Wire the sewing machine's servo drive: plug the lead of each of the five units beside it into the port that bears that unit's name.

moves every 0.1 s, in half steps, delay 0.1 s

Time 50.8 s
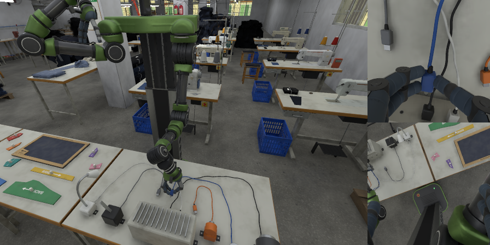C534 R381529484493596473414508551126t500425646i512574647m488574647e313531474 L481690375492599492598507483011t500514644i512486647m488485646e491638466

L456526435
L479516454
hold
hold
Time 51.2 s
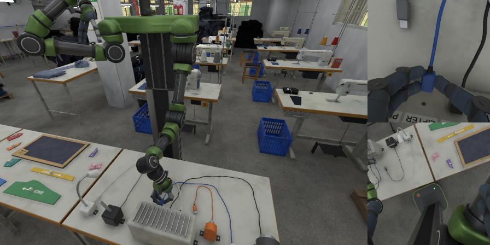C534 R381529483493596473414508551126t500425646i512574647m488574647e313531474 L471694364489599493597509479011t500514644i512486647m488485646e486632455

hold
hold
hold
L499500496501500499500
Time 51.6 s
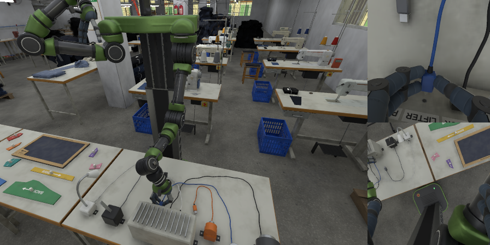C534 R381529484493596473414508551126t500425646i512574647m488574647e313531474 L471694363489599493597510479011t500514644i512486647m488485646e486632454

L498498489
L496498484
L498498486
L499498487
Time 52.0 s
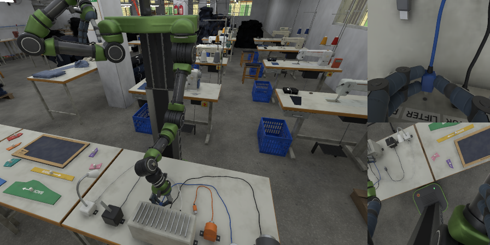C534 R381529484493596473414508551126t500425646i512574647m488574647e313531474 L470694362489599493597509479011t500514644i512486647m488485646e485630452

L498498489
L498498486
L496498484
L498498483
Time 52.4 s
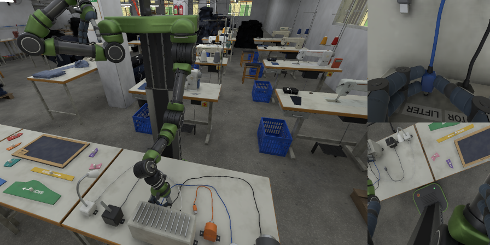C534 R381529484493596473414508551126t500425646i512574647m488574647e313531474 L469694359489599493597509479011t500514644i512486647m488485646e484629449

L495496480
L495498474
L494498470
L494500470
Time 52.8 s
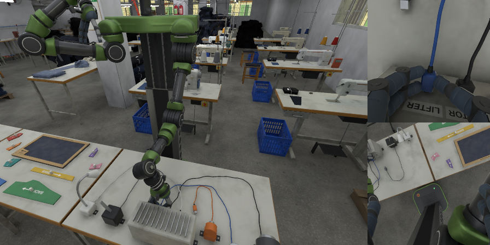C534 R381529485493596472414508551126t500425646i512574647m488574647e313531474 L469694358489599494597509479011t500514644i512486647m488485646e483627447

L494498473
L494498473
L494498473
hold
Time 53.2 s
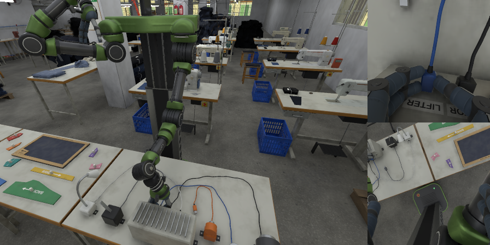C534 R381529485493596472414508550126t500425646i512574647m488574647e314532473 L469694357489599494597509478011t500514644i512486647m488485646e483625445

L494498473
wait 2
L496498481
L499498490
L501498499
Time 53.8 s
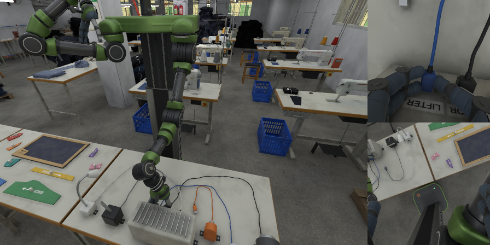C534 R381529485493596472414508551126t500425646i512574647m488574647e313532473 L469694357489599494597509478011t500514644i512486647m488485646e483626445

L503498506t500474485i500523489m500523490
Lt500490496i500508497m500508497
L501498504t500501500i500499500m500499500
L501498504t500502500i500498500m500498500
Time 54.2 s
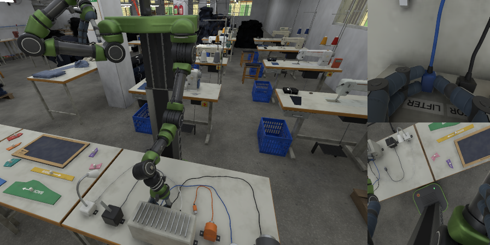C534 R381529483493596473414508551126t500425646i512574647m488574647e313532473 L469694357489599493597509478012t500514644i512486647m488485646e484627447

Lt500503500i500497500m500497500
Lt500503500i500497500m500496500
Lt500506501i500494500m500495500
Lm500494500
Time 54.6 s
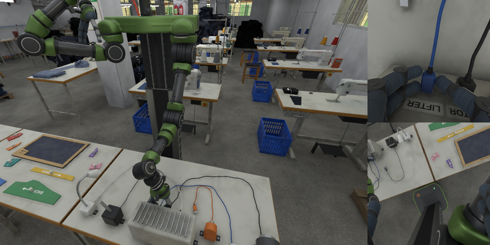C534 R381529484493596473414508551126t500425646i512574647m488574647e313531474 L469694358489599493597509479018t500517644i512483647m488482646e484628448

Li500497499
Lm500496500
hold
hold
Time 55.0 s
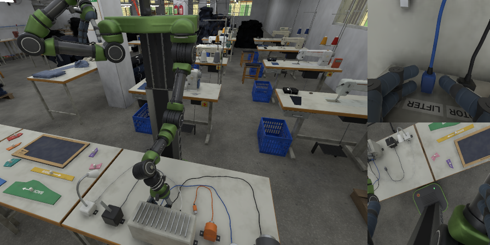C534 R381529484493596473414508551126t500425646i512574647m488574647e313531474 L469694358489599493597509479028t500522645i512478646m488476646e484628448

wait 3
Lm500500501
Lm500501501
hold
Lm500502500
hold
hold
L502478514496500501500i500501500m500502499
L502460531490500501500m500503499
L496450561477498499500
L489456585466496499500m500501500
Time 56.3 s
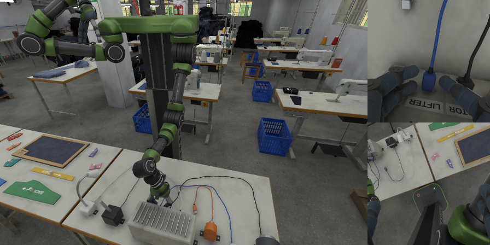C534 R381529483493596473414508551126t500425646i512574647m488574647e313531474 L469692359489599491597509479027t500522645i512479646m488478646e484630450

L481474603458494501500
L476494610453494503500
L475514611452494501500
L476530607452494501500
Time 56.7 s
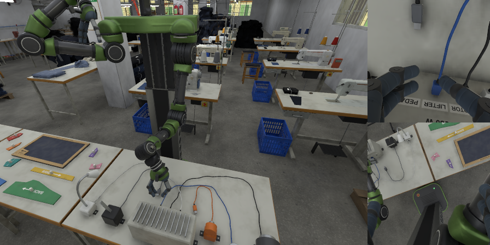C534 R381529484493596473414508551126t500425646i512574647m488574647e313531474 L466686373490595471598505480026t500522645i512479646m488479646e488640472

L483542593455496501500
L492548576460496501500
L497538549472498502500
hold
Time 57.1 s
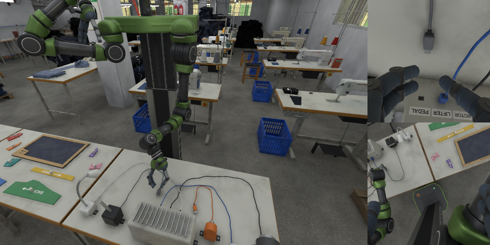C534 R381529484493596473414508551126t500425646i512574647m488574647e313531474 L463692387491585448598500483026t500522645i512479646m488479646e496645493

hold
L501502504
hold
hold
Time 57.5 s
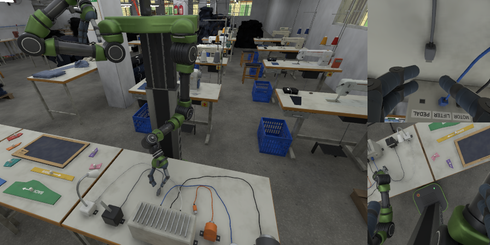C534 R381529484493596473414508551126t500425646i512574647m488574647e313532473 L463695390491581442599499483026t500522645i512479646m488479646e498645497

L501508499514500498500
L502516493528500495500
L502522490540500493500
L500526492544500494500
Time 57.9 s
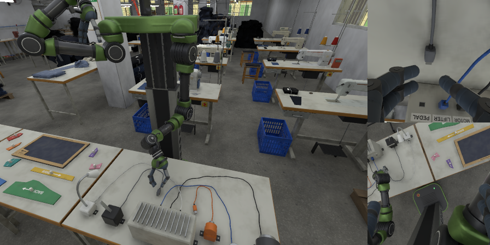C534 R381529484493596473414508551126t500425646i512574647m488574647e313531474 L463696390491584447599499483026t500522645i512479646m488479646e497645495

L500528494546500493500
L500528494546500493500
L502526496546500493500
L503526497543500493500
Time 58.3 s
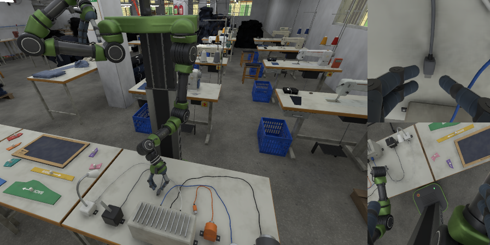C534 R381529483493596473414508551126t500425646i512574647m488574647e313531474 L463701389495595469599500483026t500522645i512479646m488479646e491643485

L501528499533500494500
L503528500521500497500
L501520501510500499500
hold
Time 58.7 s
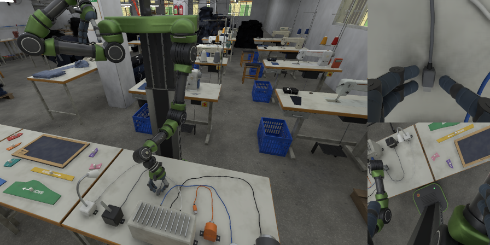C534 R381529484493596473414508551126t500425646i512574647m488574647e313531474 L463705389498599488599500483026t500522645i512479646m488479646e487641475

L501502501
Lt500496500i500503500m500504500
Li500504500
Lt500496500i500504500m500505500
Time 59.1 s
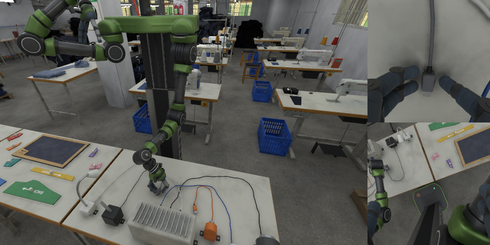C534 R381529484493596473414508551126t500425646i512574647m488574647e313531474 L463707389498599490599500483025t500522645i512480646m488480646e486640474

Lt500496500i500504500m500505500
L501500501t500496500i500504500m500505500
Lt500496500i500504500m500505500
Lt500499500i500499500m500501500
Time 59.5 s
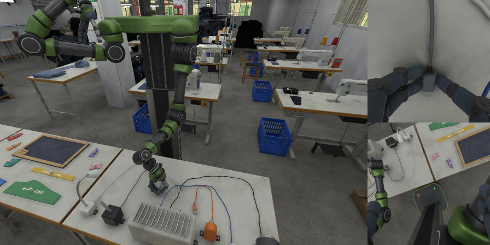C534 R381529484493596473414508551126t500425646i512574647m488574647e313531474 L463707389498599490599500483016t500517646i512484646m488485647e486640474

Lt500486494i500510496m500511495
Lt500473486i500520491m500521490
Lt500465477i500528485m500529484
Lt500467479m500528485
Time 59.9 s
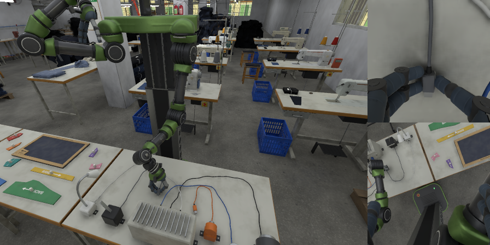C534 R381529484493596473414508551126t500425646i512574647m488574647e313531474 L463707389498599490599500483012t500514644i512485646m488486646e486640474

Lt500472484i500525488m500525487
Lt500478489i500521491m500522490
hold
Lt500478489
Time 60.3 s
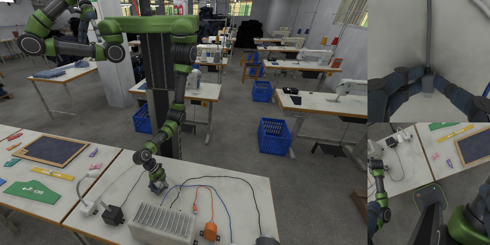C534 R381529484493596473414508551126t500425646i512574647m488574647e313531474 L463707389498599490599500483011t500514644i512485646m488486646e486640474

L503500500
hold
hold
hold
L503474500500502500500
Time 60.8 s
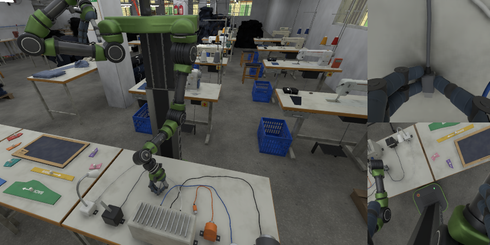C534 R381529484493596473414508551126t500425646i512574647m488574647e313531474 L463707389498599490599500483011t500514644i512485646m488486646e486640474

L502448493500506503500
L500424470501514507500
L496420443502522511500
L492442415502528514500
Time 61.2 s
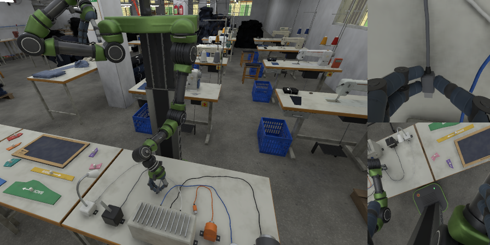C534 R381529484493596473414508551126t500425646i512574647m488574647e313531474 L462699387496599490598502479011t500514644i512485646m488486646e487640474

L487470398502528514500
L484490403502520511500
L484498419501512507500t500477488i500523489m500523488
L490500449t500474486i500526488m500526487
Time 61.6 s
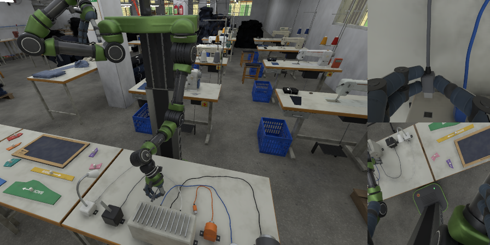C534 R381529484493596473414508551126t500425646i512574647m488574647e313531474 L460694372488599494593509466011t500514644i512485646m488486646e484636463

L495498474t500471483i500528486m500528485
L499498493t500475487i500524488m500525488
Lt500479490i500521490m500522490
hold
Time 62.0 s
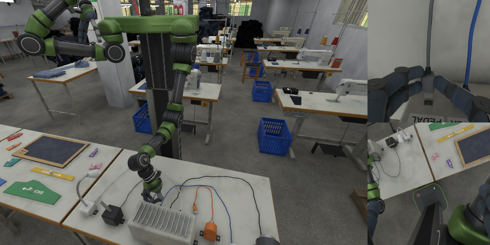C534 R381529484493596473414508551126t500425646i512574647m488574647e313531474 L459694367487599494593510464011t500514644i512485646m488486646e482633457

hold
L500500494500500497500
L499498490
L498498489
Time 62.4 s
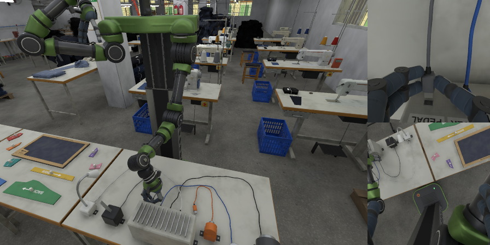C534 R381529484493596473414508551126t500425646i512574647m488574647e313531474 L459694366487599494593510464011t500514644i512485646m488486646e482633457

L498496489501500499500
L498498489
L499498487
L499498484
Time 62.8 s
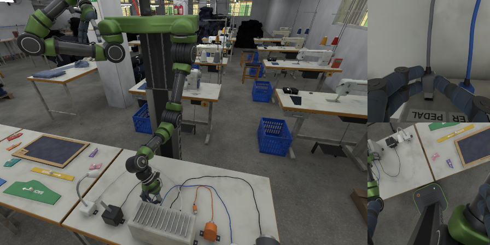C534 R381529484493596473414508551126t500425646i512574647m488574647e313531474 L458694364488599494593509464011t500514644i512485646m488486646e481631454

L498498483
L496498481
L498498477t500475486i500520491m500524489
L498496474t500472483i500521490m500527487
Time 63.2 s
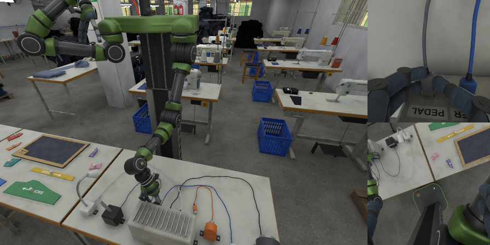C534 R381529484493596473414508551126t500425646i512574647m488574647e313531474 L457695362488599495593509464008t500513643i512489645m488486647e480629451

L497496470t500469480i500524487m500529484
L494496464
L493494460t500470481
Lm500530485
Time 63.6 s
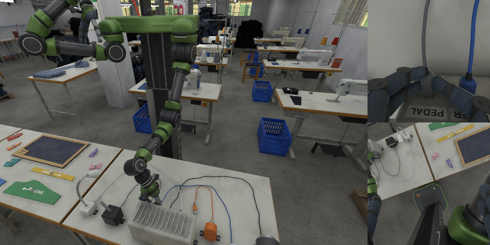C534 R381529485493596472414508550126t500425646i512574647m488574647e314532473 L457695362489599497593509464008t500511643i512488645m488485646e479627449

hold
hold
hold
L495494472
L498494480
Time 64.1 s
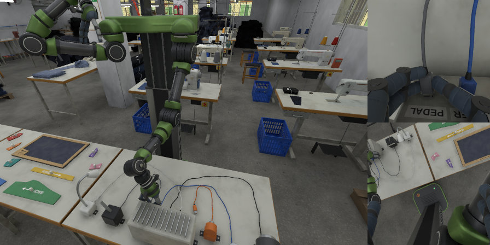C534 R381529486493596472414508551126t500425646i512574647m488574647e313532473 L457695362489599498593510464008t500511642i512488645m488485646e479626448

L500494492
L503494497
L504496499499504499500
L504496499503512497500
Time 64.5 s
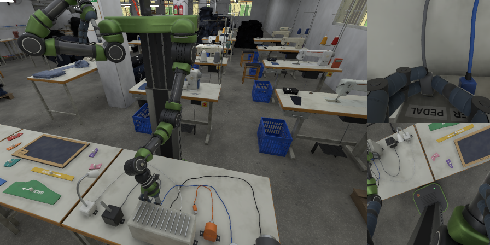C534 R381529484493596473414508551126t500425646i512574647m488574647e313532473 L457695362488599496593509464008t500511643i512488645m488485646e480628450

L506498497507516496500
L506498497507518496500
L504500499506514497500
hold
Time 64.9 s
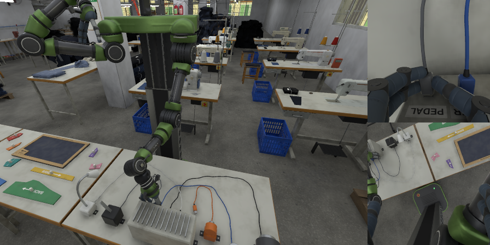C534 R381529484493596473414508551126t500425646i512574647m488574647e313531474 L458695362490599500590509456007t500511642i512489645m488485646e480628449

hold
hold
hold
L502500496503500503500
L499500490504502504500
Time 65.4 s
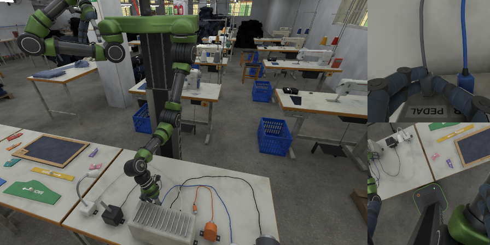C534 R381529484493596473414508551126t500425646i512574647m488574647e313531474 L458694362490600501588509454007t500511642i512489645m488485646e480628449

L498500483504502504500
L497500476
L494500470500500503500
L493498466
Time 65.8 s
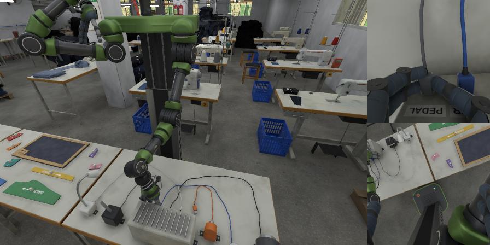C534 R381529485493596472414508551126t500425646i512574647m488574647e313531474 L458694361488599504588512454007t500511642i512489645m488485646e480626447

L493500471
hold
hold
hold
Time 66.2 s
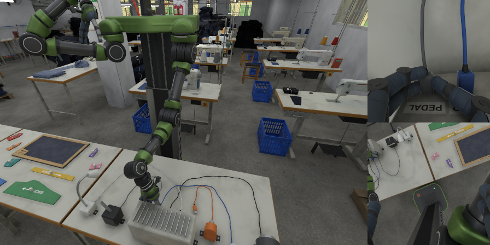C534 R381529485493596472414508550126t500425646i512574647m488574647e314532473 L458695360488599505588512454007t500511642i512489645m488485646e479624444

hold
L496500481
L498500489
L500500497
L501500504t500472482i500524488m500530485
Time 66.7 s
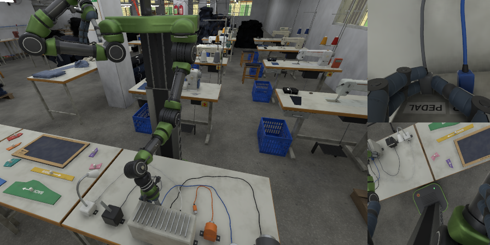C534 R381529485493596472414508551126t500425646i512574647m488574647e313532473 L458695361488599504588512454007t500511642i512489645m488485646e479625445

L503500506t500480489i500516492m500522490
L501500504500498500500t500497499i500502499m500506497
L500498506497492500500t500510503i500491502m500495500
L500498506493486498500t500512503i500489502m500494500
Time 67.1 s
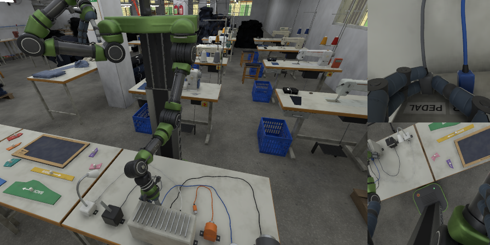C534 R381529483493596473414508551126t500425646i512574647m488574647e313532473 L458694361488599503588512455009t500512643i512488645m488484646e480627447

L498496507492480497500t500513503i500488502m500493500
L497496506489476497500t500506501i500490501m500496500
L497494506489472497500t500501500i500497500m500499500
L498496507489472497500t500499500i500501500
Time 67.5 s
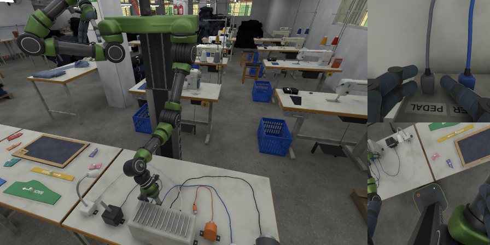C534 R381529484493596473414508551126t500425646i512574647m488574647e313531474 L457694361489599497593509464030t500524646i512476647m488478646e479627449

L500496506492480497500
hold
L501498501497496500500
hold
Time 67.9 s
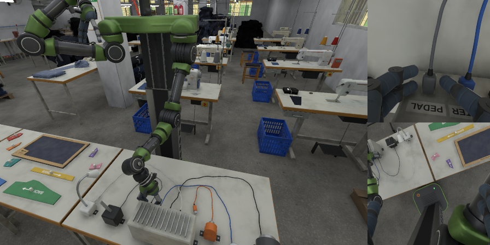C534 R381529484493596473414508551126t500425646i512574647m488574647e313531474 L457694362491599492596506474028t500523645i512478647m488478646e479628450

hold
hold
L517478512t500499500i500501500m500501500
L537458523497496500500
L574450529487488498500
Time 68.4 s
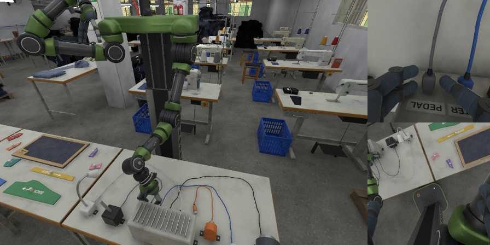C534 R381529484493596473414508551126t500425646i512574647m488574647e313531474 L458692362491599491596506474027t500523645i512479647m488479646e479629451

L605456531476478498500
L631474526468472497500
L644488519465468497500
L648500509465468497500
